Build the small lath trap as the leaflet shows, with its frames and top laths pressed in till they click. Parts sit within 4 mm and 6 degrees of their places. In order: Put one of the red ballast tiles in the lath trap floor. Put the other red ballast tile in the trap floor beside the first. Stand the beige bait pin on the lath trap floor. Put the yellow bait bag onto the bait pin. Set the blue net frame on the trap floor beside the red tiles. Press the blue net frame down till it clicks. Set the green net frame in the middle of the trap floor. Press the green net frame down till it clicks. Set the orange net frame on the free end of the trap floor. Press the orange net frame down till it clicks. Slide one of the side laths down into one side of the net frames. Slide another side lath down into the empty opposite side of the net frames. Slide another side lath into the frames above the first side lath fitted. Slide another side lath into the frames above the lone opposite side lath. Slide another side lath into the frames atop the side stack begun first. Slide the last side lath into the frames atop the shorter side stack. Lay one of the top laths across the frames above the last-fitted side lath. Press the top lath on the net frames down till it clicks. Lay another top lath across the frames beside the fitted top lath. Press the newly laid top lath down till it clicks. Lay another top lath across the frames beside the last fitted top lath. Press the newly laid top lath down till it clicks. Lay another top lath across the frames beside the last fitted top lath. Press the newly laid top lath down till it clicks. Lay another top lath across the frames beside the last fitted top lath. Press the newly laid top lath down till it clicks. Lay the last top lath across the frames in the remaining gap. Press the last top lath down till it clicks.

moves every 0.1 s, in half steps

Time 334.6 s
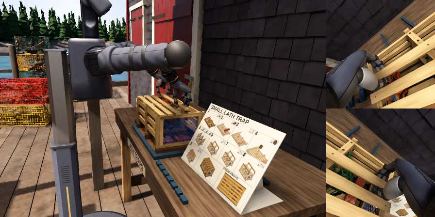C515 R523574543496600499594504534021t514528624i523564625m506564625r490542556l478541551e512507456 L500574607496600499406496466021t515471624i524435625m507435625r490457556l478458551e441508670

R498504499 L499502497501500496500
R498504499501500498500 L498504499
R500506500 L500506500501500498500
R500508500 L500508500
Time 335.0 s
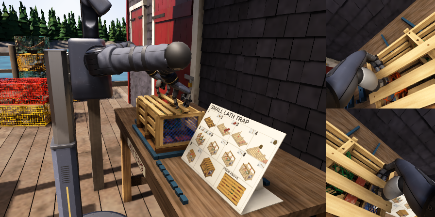C515 R523575543498600499594502534021t514528624i523564625m506564625r490542556l478541551e512508456 L500575607498600499406498466021t515471624i524435625m507435625r490457556l478458551e442509670

R500508500 L500510500
R500508500 L500508500
R500506500 L500506500
hold
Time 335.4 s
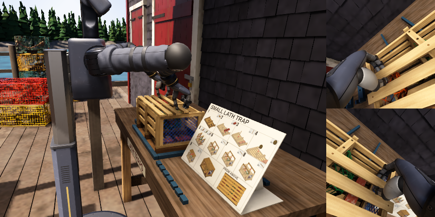C515 R523577543498600499594502534021t514528624i523564625m506564625r490542556l478541551e512509456 L500577607498600499406498466021t515471624i524435625m507435625r490457556l478458551e442510670

hold
hold
R500504500t501516496 L498504499t502483495
R500508500t501512497i500494498m500494498 L500508500t501487497i499506499m499507498
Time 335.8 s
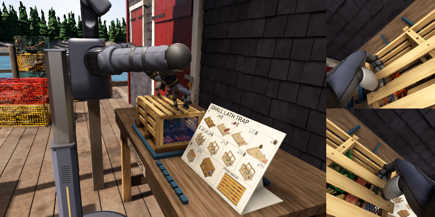C515 R523578543498600499594502534021t514528624i523564625m506564625r490542556l478541551e512509456 L500578607498600499406498466021t515471624i524435625m507435625r490457556l478458551e442510670

Rt500504499i500498499m500498499 Lt500496499i500502499m500502499
Rt500500499i500501500m500501500 Lt500501500i500499500m500499500
Rt500498500i499502500m500502500 Lt500502500i500498500m500498500
Rt500497500i500503500m500503500 Lt500503500i500497500m500497500
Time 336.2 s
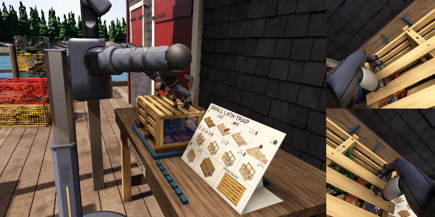C515 R524578543498600499594502534024t514527624i523566625m506566625r490542556l478541551e512510457 L500578607498600499406498466024t515472624i524433625m507433626r490457556l478458551e442511670

Rt500498500i500502500
Rt500498500 Li500499500
Rt500497500 Lt500503500i500501500
R498496499 L496496499i500501500
R498484499 L498484499t500503500
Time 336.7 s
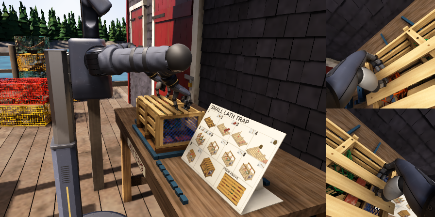C515 R524578543498600499594502534027t515526623i523567625m506568625r490542556l478541551e512510456 L500578607498600499406498466027t515473624i524433625m507431626r490457556l478458551e442511670

R498472499t500497501i501497500m500496500r500498510l501498508 L498474499t500503501i500503501m500505500r500503511l501503509
R496474499501500496500i501496500 L498476499501500498500i500504501m500506500
R496486499501500496500i500496500m500495500 L498486499501500496500i500505500m500506499
Ri500496500m501495500l500500502 Li500507500m500506500r500500502
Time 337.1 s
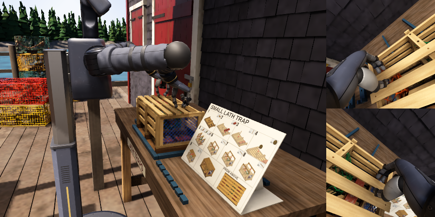C515 R523573543500600500594500534025t514523624i524563625m506563625r490540566l479539559e512508456 L500573607500600500406500466024t515476625i524437626m507438625r490460566l479461559e441509670

Ri500496500m501495500 Li500507500m500505500
R502508501i500496500m500495500 L502508501i500506500m500505500
R500514500i500496500m500495500 L500514500i500507500m500506500
R498518499i500495500m500495500 L498518499i500507500m500506500
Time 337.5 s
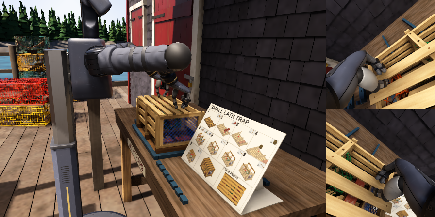C515 R523575543500600500594500534019t514523624i524558625m506557625r490540566l479539559e512509456 L500575608500600500406500466016t515476625i524446626m507445626r490460566l479461559e441510670

R498518499i500495500m500495500e502502507 L498520499m500506500
Ri500501500m500496500 Lt501493499i499503499m499502499e502504501
R494514498499500502500i500502500m500496501 Lt501488498i499505498m499503498r500500498l500500499
Rt501503500i500499500m500501501 Lt501483496i498507497m499505497r500500497l500500497
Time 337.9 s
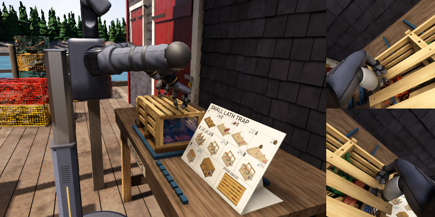C515 R524575543502600501594498534017t514523624i524558625m506553624r490540566l479539559e512508456 L501575608502600500406502465003t516467623i524450626m506449624r490460565l479461559e441510670

Rt501508499i499495499m500499500r500500499l500500499 L492518497t501486496i498508497m500506497r500500497l501500497
R492514497t501513498i499493498m499497499r500500497l500500497 L491518497i498507497r500500497
Rt501515496i498491497m499495498r500500498l501500498 Lt500495499m500503499l501500498
R492508497t501510497i499494498m500496499 L491512497t500497500i499504498m500501500
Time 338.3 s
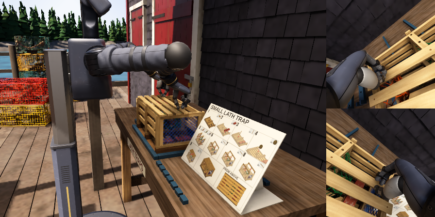C515 R524575543501600501594499534006t515531623i524556626m506550623r490540564l479539557e512508456 L501575608502600500406502465000t516460622i523450625m506453623r490460562l479461556e441510670

R494500498t500506499i499498499m500504501r500500501l500500501 L491504497t500499501i500500499m500497501r500500501l500500501
R506488502t500495501i501510500m501517503r500500502l500500502 L504490501t499510502i501487501m501485502r500499503l500500503
R523476508t499486502i501514499m500521502r500500502 L520476509t499517502i501485500m500481501r500499504
R551474519499500502500i500514500 L551474519i500482500m500482501r500500502l500500503
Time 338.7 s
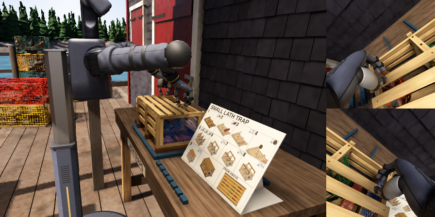C515 R527572545500600500594500534025t515527624i524567625m506567625r490540566l479539559e512507456 L504572609500600500406500466019t515472624i524438625m507437624r490460565l479461558e441508670

R581488529499500504500m500507500l500500501 L579488529r500500502e516490491
R600498536499500504500i499502500 L598498535499500502500m500495501e523490487
R603500539499500504500 L603502539e529498482
R601498538499500504500 L601502538e535504478
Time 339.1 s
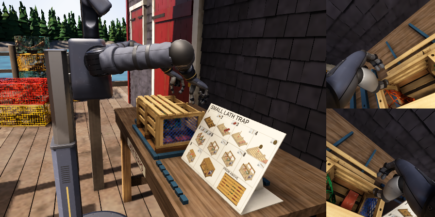C515 R548571552496600499594504534033t515523624i523571625m506571625r490540566l479539560e515506464 L525571617498600500406498466033t515477624i524429625m506429625r490460566l479461560e446507667

R597498537499500502500 L597500537500500500500e538504475
R594500534 L595500536499500502500e544506469
R596504535500500500500 L596506535499500504500e548512464
R579532529 L580534527497500503500e543522466
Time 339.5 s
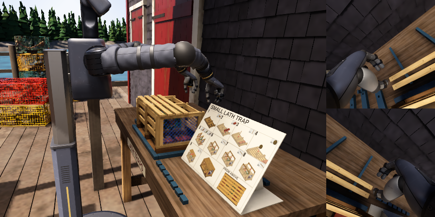C515 R569572560495600498594506534033t515523624i523571625m506571625r490540566l479539560e519508476 L546572624496600499406495466033t515477624i524429625m506429625r490460566l479461560e456508660

R552572520 L553572518
R528598510e507550530 L528598511500500500500
R513604504e504550525 L513604506e511530491
R504606501e501554522 L504604501e517558482
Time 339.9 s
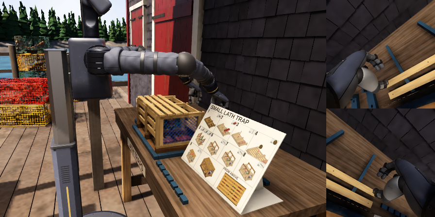C515 R575593562495600498594506534033t515523624i523571625m506571625r490540566l479539560e520517484 L552593627495600498406495466033t515477624i524429625m506429625r490460566l479461560e462516655

R502608501e499560523 L503606499e510574484
R504600501e497556522 L504600501e508562482
R501588503e495550521 L502588501e509548480
R500566500e494538517 L500566500
